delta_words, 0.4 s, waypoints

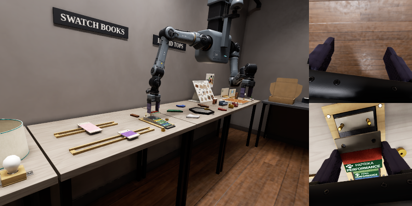R 9 302 1197, 0 100 0, 70 0 72, 75. L 726 159 1287, 0 100 0, 83 0 56, 94. Base. Camera 382, 1 20 98, 100 -6 0

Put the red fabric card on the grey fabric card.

R left 5 down 2 away 4 close 11 L right 0 tipaway 0 B500499500
